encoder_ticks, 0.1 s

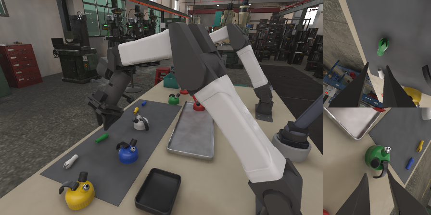R joints -9 36 77 60 50 13, 478 -246 77, 19 62 -76, 26 71 65, 33. L joints 13 45 59 63 123 94, 579 237 61, 32 49 -81, -95 16 -28, 29. Camera 178 583 363, 41 -81 -43, -89 -46 1
1948,2453,2925,2734,2615,2196,33,2198,2555,2716,2761,3452,3122,29

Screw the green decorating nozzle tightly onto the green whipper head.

1948,2453,2933,2721,2612,2196,33,2198,2559,2715,2761,3453,3124,29
